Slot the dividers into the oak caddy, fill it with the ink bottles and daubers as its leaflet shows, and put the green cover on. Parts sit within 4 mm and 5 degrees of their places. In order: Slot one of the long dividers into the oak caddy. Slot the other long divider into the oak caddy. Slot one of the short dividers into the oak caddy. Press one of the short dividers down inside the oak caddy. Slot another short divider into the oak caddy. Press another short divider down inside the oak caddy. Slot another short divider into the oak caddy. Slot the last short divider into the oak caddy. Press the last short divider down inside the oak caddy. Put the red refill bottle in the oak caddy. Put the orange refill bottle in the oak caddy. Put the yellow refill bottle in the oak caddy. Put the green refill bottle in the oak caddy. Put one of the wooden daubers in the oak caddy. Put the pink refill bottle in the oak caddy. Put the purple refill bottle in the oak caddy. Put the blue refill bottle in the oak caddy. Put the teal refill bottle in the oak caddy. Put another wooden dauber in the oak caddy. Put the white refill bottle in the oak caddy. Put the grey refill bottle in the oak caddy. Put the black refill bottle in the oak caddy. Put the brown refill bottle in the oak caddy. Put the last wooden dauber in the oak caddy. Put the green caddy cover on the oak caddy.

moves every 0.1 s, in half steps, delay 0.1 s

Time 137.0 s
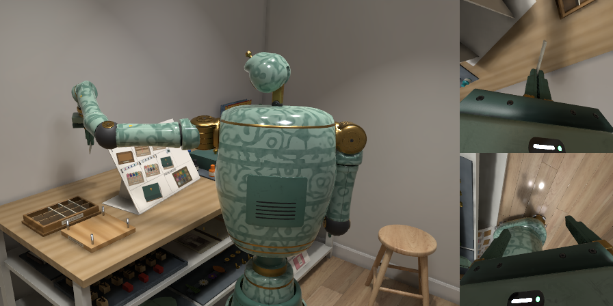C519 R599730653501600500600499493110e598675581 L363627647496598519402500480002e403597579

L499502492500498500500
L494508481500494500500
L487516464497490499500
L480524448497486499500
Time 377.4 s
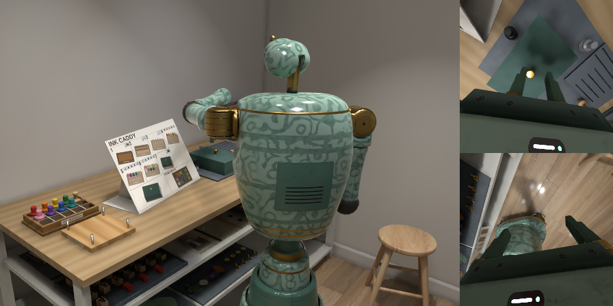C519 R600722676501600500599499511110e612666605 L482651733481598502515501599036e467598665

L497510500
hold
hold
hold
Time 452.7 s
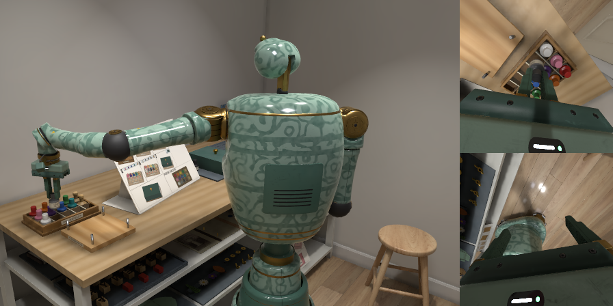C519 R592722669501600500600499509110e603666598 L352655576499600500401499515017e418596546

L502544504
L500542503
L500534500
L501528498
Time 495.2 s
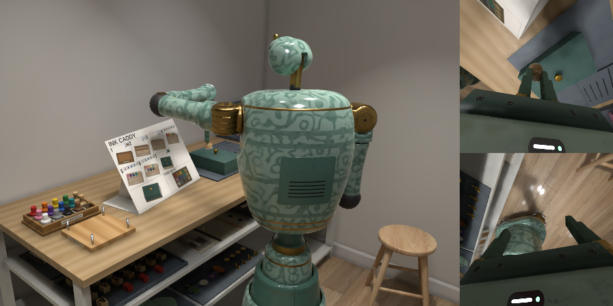C519 R604722685501600500599499510110e616665614 L474641705502600501490499599017e431585643

L454500428498462496500
L454500428500462497500
L455498429500462500500
L456496432499462502500
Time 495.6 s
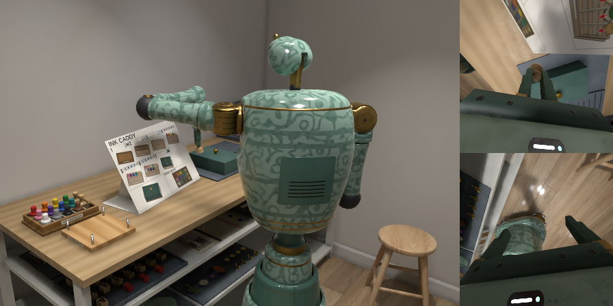C519 R604722685501600500599499510110e616665614 L464641690503600502462499593017e423585625

L457494434497462500500
L456494435496462502500
L456492435496462502500
L457490436495462503500
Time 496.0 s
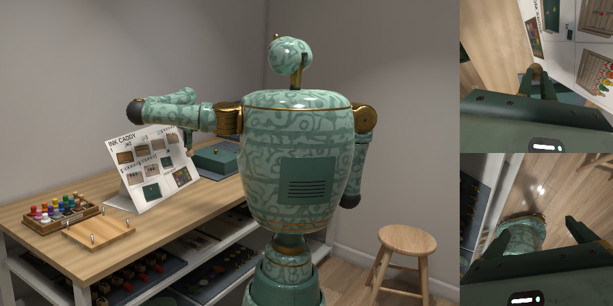C519 R604722685501600500599499510110e616665614 L454640676502600502438500579017e419586609

L459490438496462505500
L457488439496462505500
L457486439495462503500
L459486438493462502500
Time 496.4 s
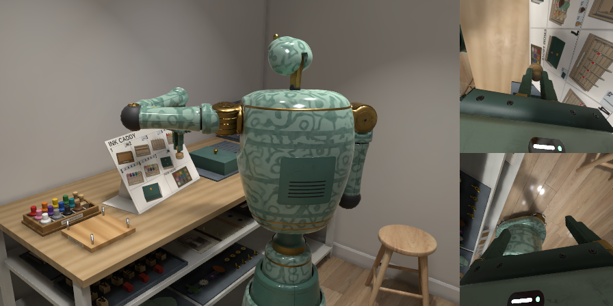C519 R604722685501600500599499510110e616665614 L446637663499600500419499558017e419587594

L459486438493462502500
L459484438493460502500e510510443
L459484438493462502500e514510444
L459482438493462502500e516506442
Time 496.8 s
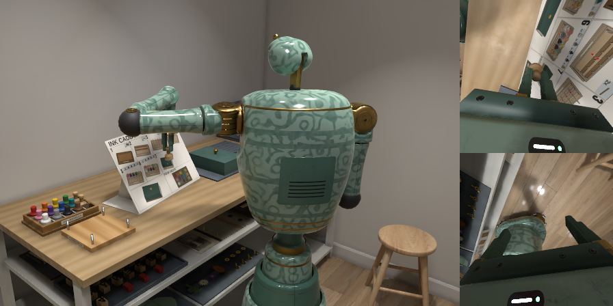C519 R604722685501600500599499510110e616665614 L437634650499600495406500533017e422589581

L459482435493462502500
L457482434495462503500
L457482431496462502500
L455482429496462499500
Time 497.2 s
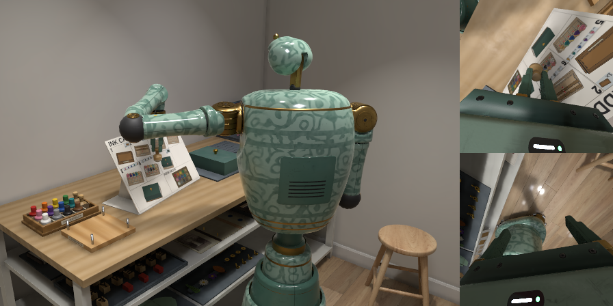C519 R604722685501600500599499510110e616665614 L429631638499600492400500509017e425588571

L454482428496462499500
L454482428497462500500
L458484432497464500500
L474490456499478502500
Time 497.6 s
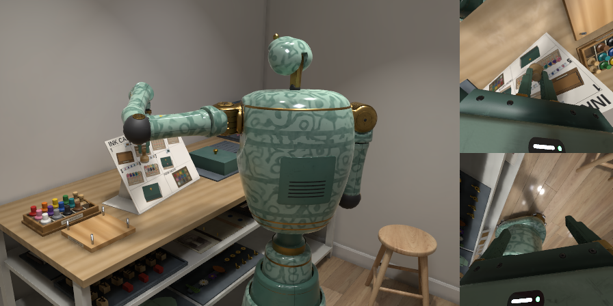C519 R604722685501600500599499510110e616665614 L419627622503599490402501481017e432585558

hold
hold
hold
hold
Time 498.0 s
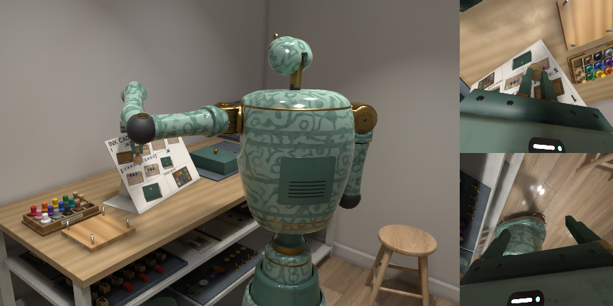C519 R604722685501600500599499510110e616665614 L416626617503599490404500472017e435584554

hold
L478494470500484500500e516480482
L458490442498468499500
L451488431500462500500
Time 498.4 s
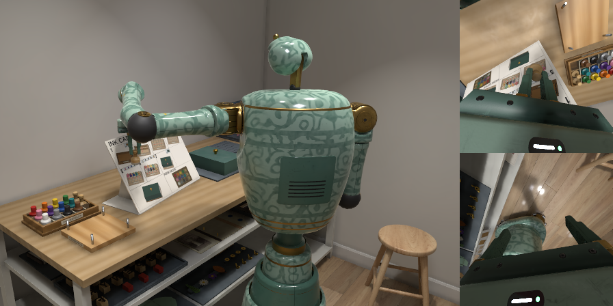C519 R604722685501600500599499510110e616665614 L411625611505599490408500461017e438581551

L451490434500462500500
L449494443500462500500
L447498448499462502500e509498492
L447504457499462502500e500504500
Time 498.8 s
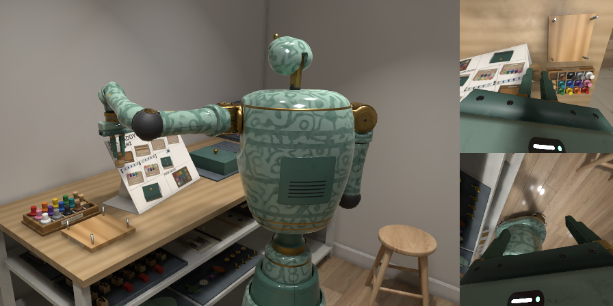C519 R604722685501600500599499510110e616665614 L402623600507599492421501439017e441579547

L448508465498462499500e493502508
L447514475498464499500e483502517
L448520487497464500500e478506523
L448528499496462499500e472506532
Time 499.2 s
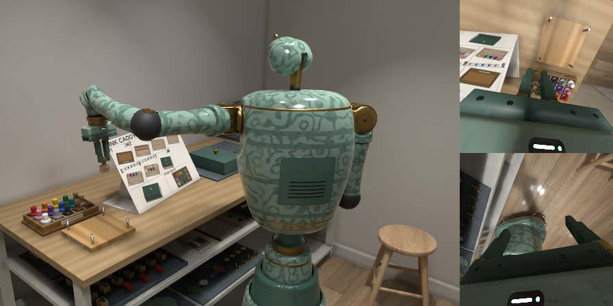C519 R604722685501600500599499510110e616665614 L391626593511599493441501420017e440579549

L447534509497462497500e466510542
L446544519498462496500e462516549
L448552526498464496500e459526557
L453562530498468496500e462532559
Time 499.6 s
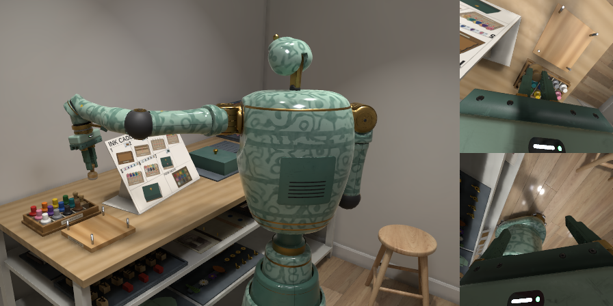C519 R604722685501600500599499510110e616665614 L378636596517598495469501405017e430583561

L460568531498474499500e467528556
L473566525500482500500e477524541
L486556517500490500500e486522528
L495540509
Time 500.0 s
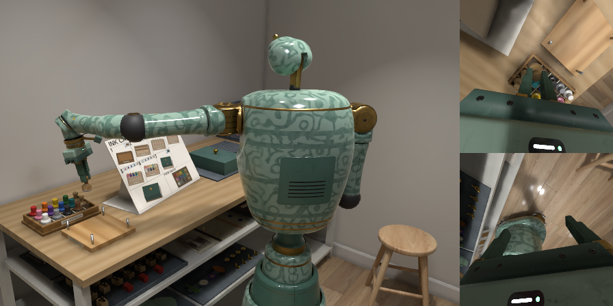C519 R604722685501600500599499510110e616665614 L372650600520598497483501401017e425588570

L500524503
L502512501
hold
hold
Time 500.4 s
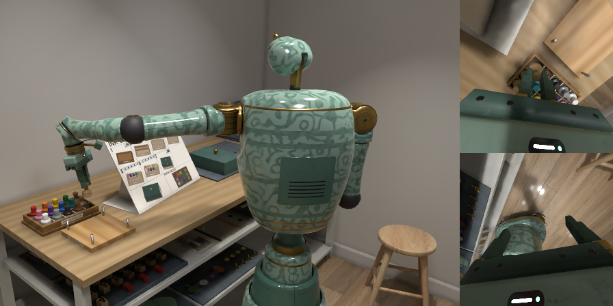C519 R604722685501600500599499510110e616665614 L371653601520598497483501401017e425589571

hold
L498508499
L500520497
L498532499
L500540500
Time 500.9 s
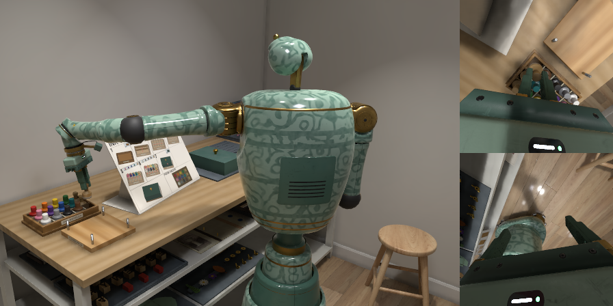C519 R604722685501600500599499510110e616665614 L371656600520598497483500401017e425590572

L500540500
L501532498
L501528498
L500528500
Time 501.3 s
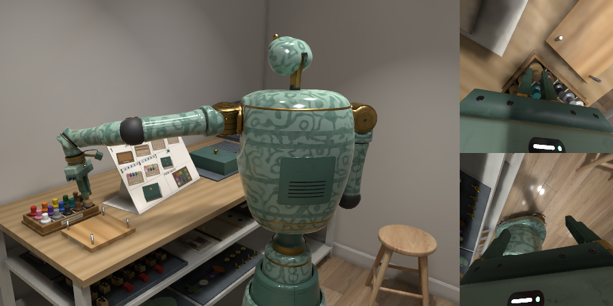C519 R604722685501600500599499510110e616665614 L371664600520598497483500401017e424592574

L500522500
L500516500
L501508498
hold
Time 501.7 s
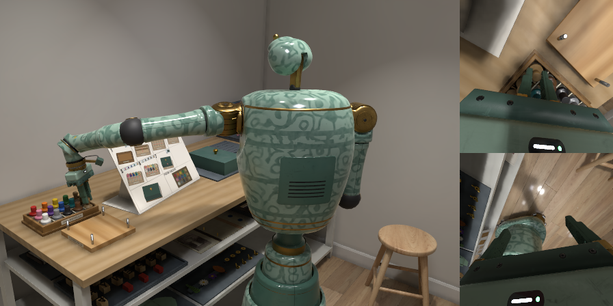C519 R604722685501600500599499510110e616665614 L371669601520598497483501401017e424593575

hold
hold
L498502499498500499510
hold
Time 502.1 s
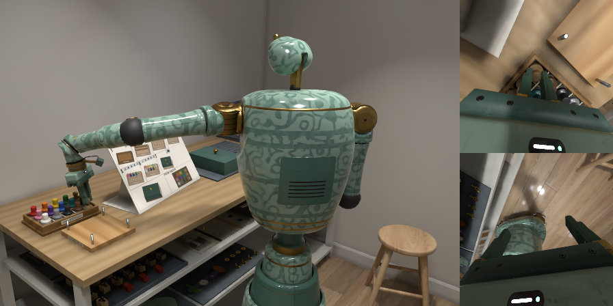C519 R604722685501600500599499510110e616665614 L371669600520598497483500401027e424593575

hold
L503498500
L503492500
L500484500
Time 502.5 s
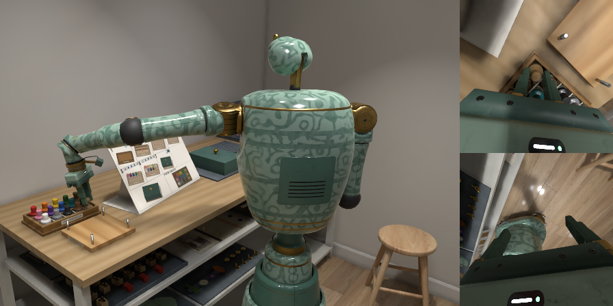C519 R604722685501600500599499510110e616665614 L371669600520598497483500401027e424593575

L500468500
L501452498
L505432494500502503518e508488472
L509412489500506503500e517482462
